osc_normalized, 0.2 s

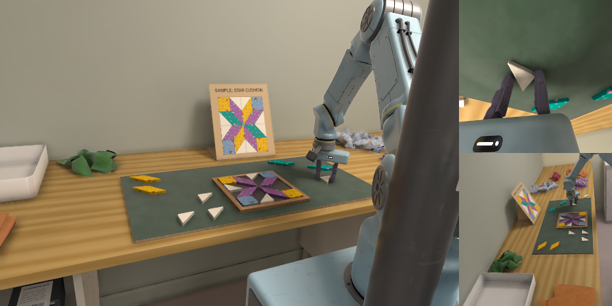R 541 -220 26, 0 1 -100, 73 68 0, 36. Base. Camera -214 424 405, 87 -37 -32, -38 -92 4

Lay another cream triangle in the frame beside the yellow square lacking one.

[-0.002, 0.000, -0.010, -0.011, -0.005, 0.001, 0.22, 0.000, 0.000, 0.000]
